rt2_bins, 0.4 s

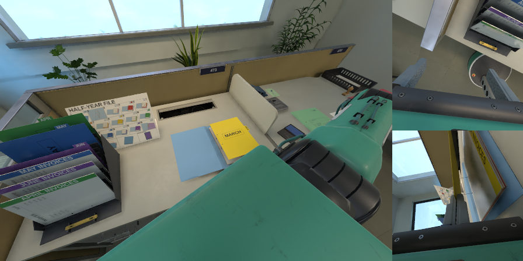R 250 -553 70, 95 30 -9, -8 -4 -100, 0. L 481 536 434, 0 0 -100, 0 -100 0, 110. Base. Head -34 50. Camera 116 -43 717, 53 -36 -77, -56 -83 0

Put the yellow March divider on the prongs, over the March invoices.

0 128 132 127 142 150 125 254 128 128 128 128 128 128 0 128 128 128 128 128
